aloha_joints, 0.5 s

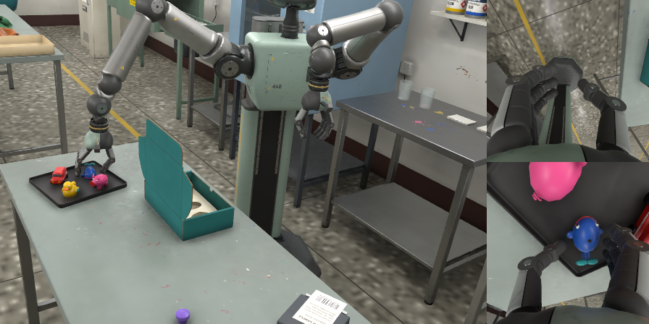R joints -18 131 -56 101 -12 25 -166, 254 -702 24, -1 -5 -100, 4 -100 5, 58, tips 0 -12 144, 23 67 147, 0 64 147, -23 67 147. L joints 131 3 -111 93 -70 41 -90, 482 -41 238, 0 0 -100, 0 -100 0, 32, tips 0 25 145, 23 -24 147, 0 -24 147, -23 -24 147. Torso joints 648. Base. Camera 1841 -618 805, -87 23 -42, 22 97 8
[2.294, 0.049, -1.932, 1.616, -1.216, 0.707, -1.579, 0.25, 0.000, 0.025, 0.145, 0.023, -0.024, 0.147, 0.000, -0.024, 0.147, -0.023, -0.024, 0.147, -0.308, 2.286, -0.970, 1.755, -0.205, 0.443, -2.893, 0.46, 0.000, -0.012, 0.144, 0.023, 0.067, 0.147, 0.000, 0.064, 0.147, -0.023, 0.067, 0.147, 0.648, 0.000, 0.000, 0.000]

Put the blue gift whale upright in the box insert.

[2.294, 0.049, -1.932, 1.616, -1.216, 0.707, -1.579, 0.25, 0.000, 0.025, 0.145, 0.023, -0.024, 0.147, 0.000, -0.024, 0.147, -0.023, -0.024, 0.147, -0.308, 2.286, -0.970, 1.756, -0.205, 0.443, -2.893, 0.26, 0.000, 0.002, 0.136, 0.023, 0.066, 0.147, 0.000, 0.057, 0.148, -0.023, 0.066, 0.147, 0.647, 0.000, 0.000, 0.000]
